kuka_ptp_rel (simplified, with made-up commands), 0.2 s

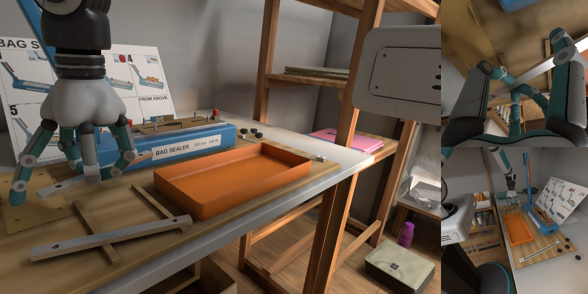R joints -47 45 99 0 37 -154, 434 403 72, 0 0 -100, -93 -36 0, 13, tips 0 -15 133, 89 -29 145, 7 13 133, -7 13 132, -89 -29 145. Torso joints 785. Base. Camera 33 494 264, 72 -61 -33, -63 -78 6

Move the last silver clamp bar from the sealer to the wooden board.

PTP_REL {A1 -1.48, A2 3.44, A3 -1.97, A4 -0.21, A5 -1.55, A6 1.00}
GRIP(0.0)
SET_middle({middle_x 1.0, middle_y -0.1, middle_z 1.0})
